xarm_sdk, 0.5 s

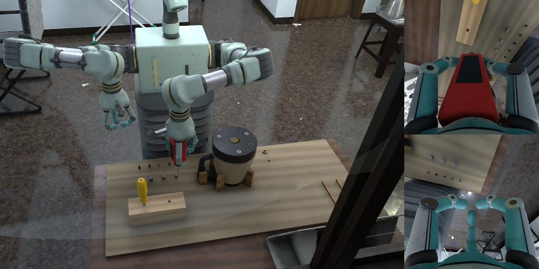R 343 -217 276, 0 0 -100, -24 -97 0, 17, tips 0 -17 132, 14 8 132, -14 8 132. L 501 -23 269, 1 -1 -100, -64 -77 0, 36, tips 0 29 145, 27 -15 145, -14 -13 145. Base. Camera 1312 -103 1046, -75 14 -65, 16 99 3
right.set_servo_cartesian([343.0, -217.0, 276.0, -180.0, -0.1, -13.9])
right.set_gripper_position(101)
right.move_thumb(0.0, -16.7, 132.3)
right.move_index(14.4, 8.1, 132.2)
right.move_middle(-13.8, 8.4, 132.3)
left.set_servo_cartesian([501.5, -23.0, 269.2, -179.9, -0.7, -39.7])
left.set_gripper_position(215)
left.move_thumb(0.0, 28.5, 144.6)
left.move_index(26.9, -14.7, 145.1)
left.move_middle(-13.8, -12.6, 144.9)
base.move(0.0, 0.0, 0.0)

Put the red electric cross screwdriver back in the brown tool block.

right.move_index(14.6, 8.1, 132.1)
right.move_middle(-13.9, 8.4, 132.2)
left.set_servo_cartesian([535.4, -59.0, 232.3, -179.7, -1.1, -58.1])
left.set_gripper_position(127)
left.move_thumb(2.0, 0.6, 130.6)
left.move_index(-16.0, 13.2, 108.7)
left.move_middle(8.4, -1.2, 130.8)
